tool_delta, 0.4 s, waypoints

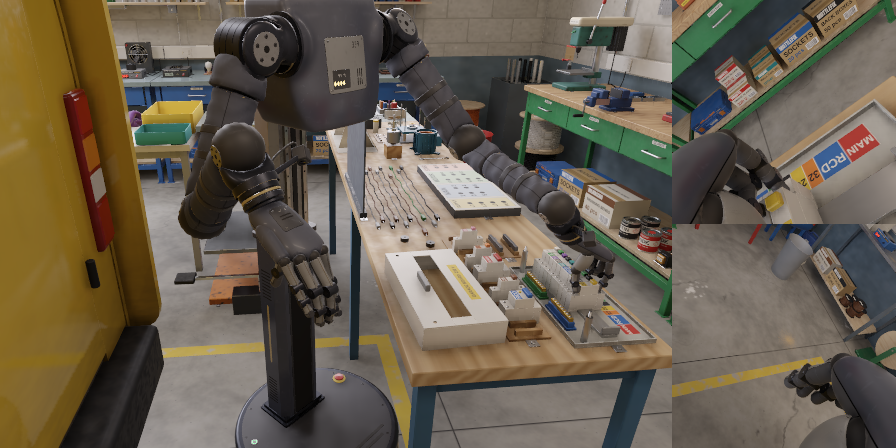R -47 381 599, 0 100 0, 73 0 -68, 96, tips 15 -12 123, 21 106 124, 4 106 125, -13 107 122, -28 104 102. L 577 598 969, 1 100 -1, -99 1 -11, 26, tips 14 -17 124, 15 -71 125, 7 -45 63, -10 -42 56, -22 -41 51. Base. Camera 664, 0 41 91, 100 0 0

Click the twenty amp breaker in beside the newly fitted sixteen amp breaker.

R500501500t500500500 L496504477500500500507t500505500i500494500m500501500r500501500l501500501 B500500500
